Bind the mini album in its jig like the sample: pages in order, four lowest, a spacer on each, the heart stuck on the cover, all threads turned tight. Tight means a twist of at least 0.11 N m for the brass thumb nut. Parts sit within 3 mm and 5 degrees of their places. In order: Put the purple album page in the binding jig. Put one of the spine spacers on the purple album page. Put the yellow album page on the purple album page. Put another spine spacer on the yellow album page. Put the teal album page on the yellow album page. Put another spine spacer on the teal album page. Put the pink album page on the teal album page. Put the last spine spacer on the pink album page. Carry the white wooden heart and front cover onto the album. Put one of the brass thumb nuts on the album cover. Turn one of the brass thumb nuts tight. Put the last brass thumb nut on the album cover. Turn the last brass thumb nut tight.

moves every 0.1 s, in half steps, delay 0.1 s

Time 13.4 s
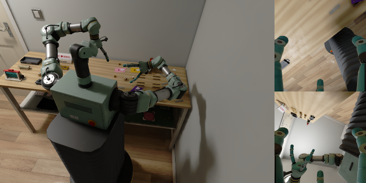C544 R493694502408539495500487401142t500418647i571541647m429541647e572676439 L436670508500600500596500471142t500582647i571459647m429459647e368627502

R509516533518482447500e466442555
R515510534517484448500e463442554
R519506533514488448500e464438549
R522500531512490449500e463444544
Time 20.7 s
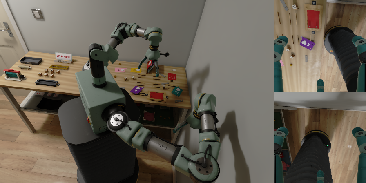C544 R580691368500600501443501418142t500418647i571541647m429541647e560644301 L535670481500600500544500410142t500582647i571459647m429459647e484627527

B505497458
B503498468
B503498479
B501499489
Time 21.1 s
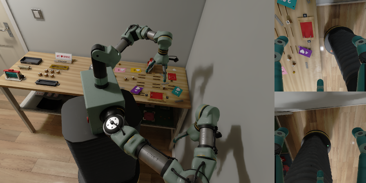C544 R578691353500600501433501426142t500418647i571541647m429541647e549644289 L546670470500600500532500405142t500582647i571459647m429459647e501627523

hold
hold
hold
hold
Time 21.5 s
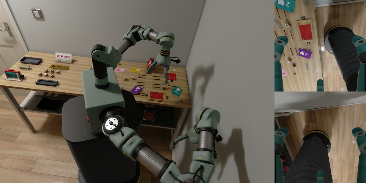C544 R577691350500600501432501427142t500418647i571541647m429541647e548644287 L548670469500600500531500405142t500582647i571459647m429459647e504627522

hold
Rt500502500i498499500m502499500 L493506508500486500500t500497500i498501500m502501500
Rt500511500i491495500m509495500 L486514515500472500500t500489500i490506500m510506500
Rt500512500i490494500m510494500 L477526527500454500500t500488500i490506500m510506500
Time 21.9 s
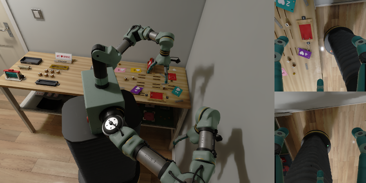C544 R577691350500600501432501427142t500420647i569540647m431540647e548644287 L548671469500600500534500406142t500580647i570460647m430460647e504627522

Rt500510500i491495500m509495500 L473532534500442500500t500490500i490506500m510506500
Rt500507499i491495499m509495499 L473536537500434500500t500493500i491505500m509505500
Rt500506500i491495500m509495500 L471538538500430500500t500494500i490505500m510505500
Rt500505500i491495500m509495500 L472538536500430500500t500495500i490505500m510505500
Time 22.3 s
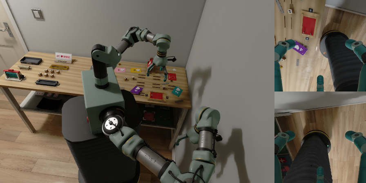C544 R577691350500600501432501427113t500434647i555532647m445532647e548644287 L543677475500600500566500425112t500566647i555468647m445468647e500633528

Rt500506500i490494500m510494500 L472538536500430500500t500494500i491506500m509506500
Rt500507500i490494500m510494500 L473536534500430500500t500493500i490506500m509506500
Rt500508500i490494500m510494500 L473538534500430500500t500492500i490506500m510506500
Rt500508500i490494498m510494498 L473538534500430500500t500492500i490506498m510506498
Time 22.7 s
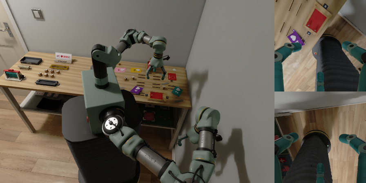C544 R577691350500600501432501427093t500441647i545526647m455526647e548644287 L540683480500600500588500452092t500559647i545474647m455474647e496638532

Rt500508500i490494494m510494494 L473540534500430500500t500492500i490506493m510506494
Rt500508500i490494490m510494490 L472538533500430500500t500492500i490506489m510506489
Rt500508500i489494488m511494488 L474538532500430500500t500492500i490506488m511506488
Rt500512494i490494491m510494491 L474540532500430500500t500489494i490505492m510505492
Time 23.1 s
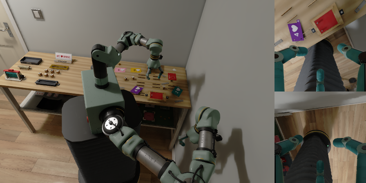C544 R577691351500600501432501427062t500452647i530517637m470517637e548644287 L535691486500600500600500495062t500548647i530483637m470483637e489647537

Rt500512490i492496495m508496495 L475540531500430500500t500488490i497502496m505503496
Rt500512488i498499498m502499498 L475540531500432500500t500488488i497501499
Rt500512491i498499500m502499500 L477540529502432499500t500488491i497502500m503502499
Rt500509495 L477542529500430500500t500491495i497502500
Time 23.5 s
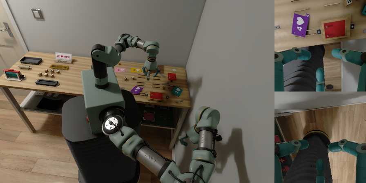C544 R577691351500600501432501427042t500468635i524514632m476514632e548644287 L531698491500600500594500534043t500532635i525486633m475486633e482653540

Rt500504501i497498499m503498499 L477542529500430500500t500497501i497502498m504502498
Rt500502502i488493494m512493494 L477542529500430500500t500497500i489507493m512507493
Rt500497500i499500500m501500500 L477542529500430500500t500502499i499500500m500500501
Rt500501498 L478542528500430500500t500499498i502499502m497498502
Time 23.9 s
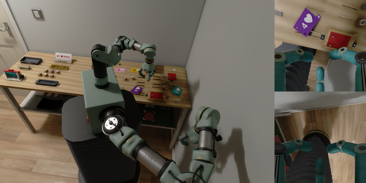C544 R577691351500600501432501427029t500472635i517510630m483510630e548644287 L528705496500600500573500568028t500527634i517490629m483491629e476659542

Rt500502498i506503503m494503503 L478542528500430500500t500499499
L477542527501432502500
L477542527500432500500
L477542527500430500500t500499500
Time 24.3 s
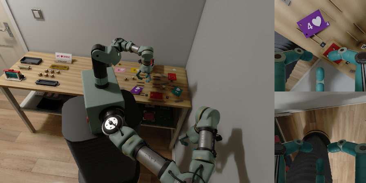C544 R577691351500600501432501427036t500474633i522513632m478513632e548644287 L525711500500600500545500589036t500527633i522487633m478487633e471663544

L478542528500430500500
L477542527500430500500
L479542525500430500500
L479542525502430499500
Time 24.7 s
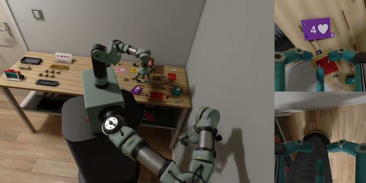C544 R577691351500600501432501427036t500474633i523513633m477513633e548644287 L521720505500600500502500600036t500526633i522487633m477487633e463668545

L479542525500430500500
L479542525500430500500
L479544525500430500500
L481544524500432500500
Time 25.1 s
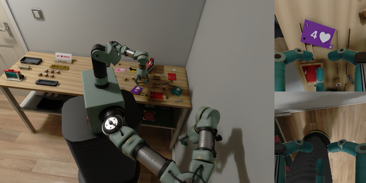C544 R577691351500600501432501427036t500474633i523513633m477513633e548644287 L518727510500600500462500593036t500526633i522487633m477487633e457672545

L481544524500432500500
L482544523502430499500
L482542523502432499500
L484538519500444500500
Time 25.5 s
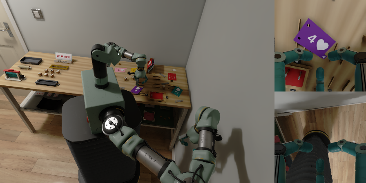C544 R577691351500600501432501427036t500474633i523513633m477513633e548644287 L516735514500600500430500571036t500526633i522487633m477487633e452674545

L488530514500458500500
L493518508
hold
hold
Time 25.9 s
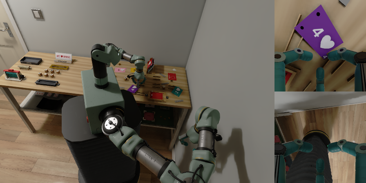C544 R577691351500600501432500427036t500474633i523513633m477513633e548644287 L514739516500600500418500557036t500526633i522487633m477487633e450675544

hold
L497498500500500500500
hold
L490494500497496500500
L477490502490492500500
L465486506486486501500
L460486507482486503500
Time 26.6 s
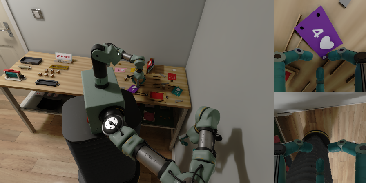C544 R577691351500600501432500427036t500474633i523513633m477513633e548644287 L512738516500600497416502555036t500526633i522487633m477487633e446674545

L468488506487488502500
L480492503491492501500
hold
hold
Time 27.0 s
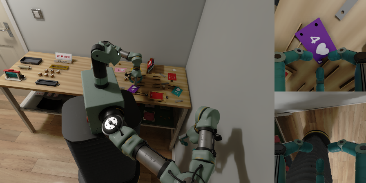C544 R577691351500600501432501427036t500474633i523513633m477513633e548644287 L508737517499600490413504549036t500526633i522487633m477487633e441670545

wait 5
L499496498
hold
hold
L497496500
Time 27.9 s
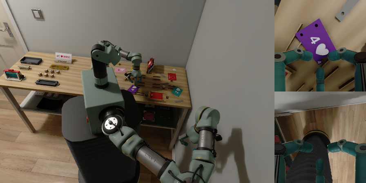C544 R577691351500600501432500427036t500474633i523513633m477513633e548644287 L508737517499599490413504548036t500526633i522487633m477487633e441670545

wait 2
L499508498
L499520498
L499534498
L497540500
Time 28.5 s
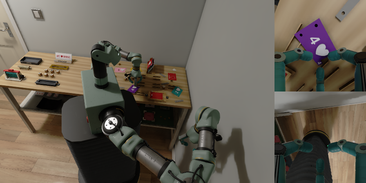C544 R577691351500600501432501427036t500474633i523513633m477513633e548644287 L508739517499599490413504548036t500526633i522487633m477487633e442671545

L497538500
L496532498
L498524497
L499518498
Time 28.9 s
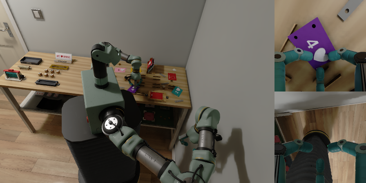C544 R577691351500600501432500427036t500474633i523513633m477513633e548644287 L507745517499599490413504548036t500526633i522487633m477487633e442673544

hold
L499506498
hold
Lt500496500i496502500m504502500
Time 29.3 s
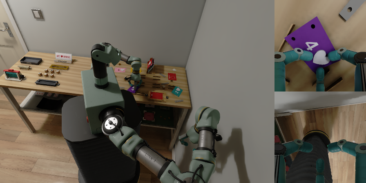C544 R577691351500600501432500427036t500474633i523513633m477513633e548644287 L507747517499599490413504548036t500526633i522487633m477487633e442674544

Lt500495500
Li496502500m504503500
Lt500496500i496503500m504503500
Lt500497500i496503500m504503500
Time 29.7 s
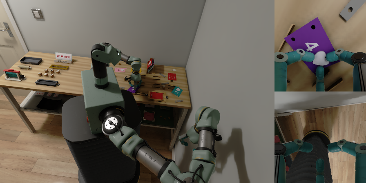C544 R577691351500600501432500427036t500474633i523513633m477513633e548644287 L507747516499599490413504548026t500521633i518490633m482490633e442674544

Lt500497500i496503500m505502500
L498498501t500500499i499501499m501500499
Lt500496496i493504495m507503495
Lt500492494i487507491m512507491
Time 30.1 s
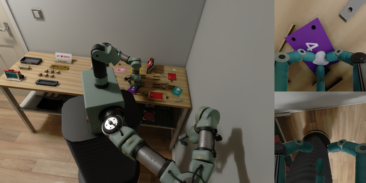C544 R577691351500600501432501427036t500474633i523513633m477513633e548644287 L507747517499599490413504548024t500521633i518490633m483490633e442674544

Lt500488492i484509488m515509488
L499496498t500488493m515509489
L499490498
L499482498
L497468500
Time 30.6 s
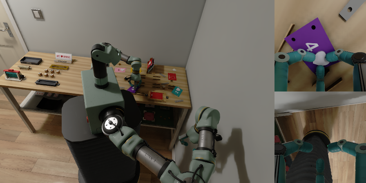C544 R577691351500600501432500427036t500474633i523513633m477513633e548644287 L507747517499599490413504548024t500521633i517490633m483490633e442674544

L497458500
L499446498
L499444498
L499456498
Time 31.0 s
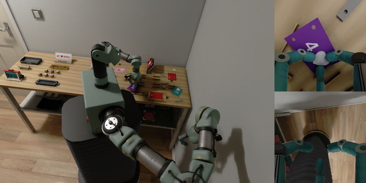C544 R577691351500600500432500427036t500474633i523513633m477513633e548644287 L507742517499599490413504548024t500521633i517490633m483490633e442672545

hold
hold
hold
hold
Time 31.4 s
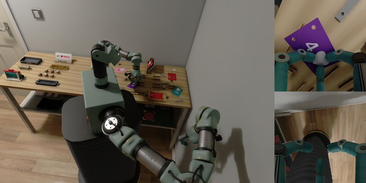C544 R577691351500600501432500427036t500474633i523513633m477513633e548644287 L507736517499599490413504548024t500521633i517490633m483490633e441670545

L515492479500520497500
L534484455504544495500
L561476424505572494500
L580474402507588492500
L590476389507598492500
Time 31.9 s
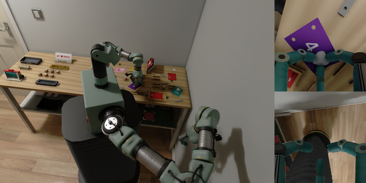C544 R577691351500600500432501427036t500474633i523513633m477513633e548644287 L513734509500600492428505569024t500521633i517490633m483490633e453676544

L595482386510600493500
L594492384509596496500
L591498387509590496500
L576504404508572497500
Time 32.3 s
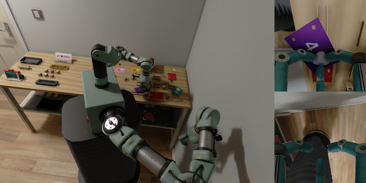C544 R577691351500600500432500427036t500474633i523513633m477513633e548644287 L529732491500600497476503597024t500521633i517490633m483490633e481681538

L558504427505554496500
L532504459503530498500
L513500481
hold
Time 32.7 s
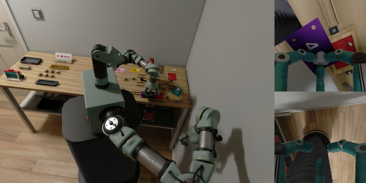C544 R577691350500600501432501427036t500474633i523513633m477513633e548644287 L539733479500600500506500600024t500521633i517490633m483490633e494681532

hold
hold
hold
hold
hold
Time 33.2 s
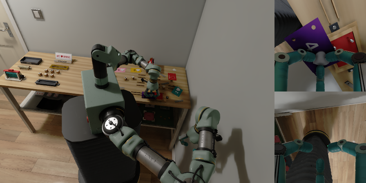C544 R577691350500600501432501427036t500474633i523513633m477513633e548644287 L539733479501600500506500600024t500521633i517490633m483490633e494681532

L497498502
hold
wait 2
L518498514
L540498530
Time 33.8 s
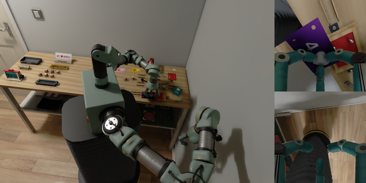C544 R577691350500600501432501427036t500474633i523513633m477513633e548644287 L539733479501600500506500600024t500521633i517490633m483490633e493681533

L568502552500502500500
L584506565
L592514571500504500500
L592522571500504500500
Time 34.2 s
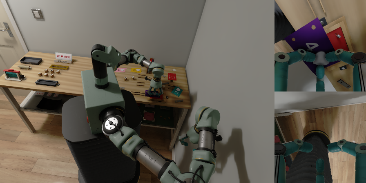C544 R577691350500600501432501427036t500474633i523513633m477513633e548644287 L550734487500600500507500600024t500521633i517490633m483490633e496679532

L575524559500504500500
L555524544500504500500
L531516525m515510489
hold
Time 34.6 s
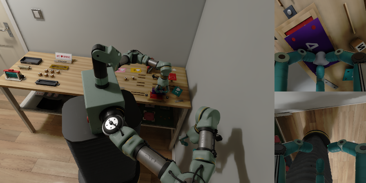C544 R577691351500600501432500427036t500474633i523513633m477513633e548644287 L563738497499600499509501600024t500521633i517490633m483490633e500679529

L502500503
hold
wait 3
L499486506
L502474513
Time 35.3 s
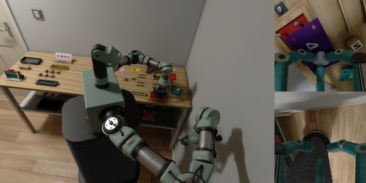C544 R577691350500600501432501427036t500474633i523513633m477513633e548644287 L564739498500600500510500600024t500521633i517490633m483491633e500679529

L505466516
L505466516
L503476510
hold
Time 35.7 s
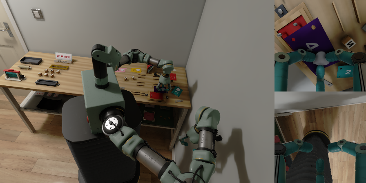C544 R577691350500600501432501427036t500474633i523513633m477513633e548644287 L565734500500600500510500600024t500521633i517490633m483491633e501676530

hold
hold
L489506488
L479512478
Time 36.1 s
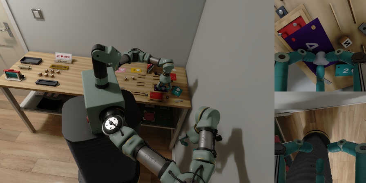C544 R577691350500600501432501427036t500474633i523513633m477513633e548644287 L565733500500600500510500600024t500521633i517490633m483491633e501676530

L471522467
L468524464
L470524465
L473520470
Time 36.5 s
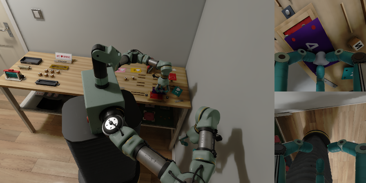C544 R577691350500600501432501427036t500474633i523513633m477513633e548644287 L561737495500600500510500600024t500521633i517490633m483491633e499678530

L482514479
L488508487
L492504493
L496506498
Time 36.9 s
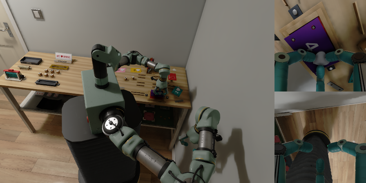C544 R577691350500600501432501427036t500474633i523513633m477513633e548644287 L558739492500600500510500600024t500521633i517490633m483491633e499681530

L497508500
L498508501
L497506500
hold
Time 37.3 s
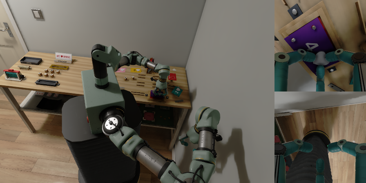C544 R577691350500600501432501427036t500474633i523513633m477513633e548644287 L558741492500600500510500600024t500521633i517490633m483491633e498682529

hold
hold
L497508500
L499518498500500497500
L499528498i485509489m515511488
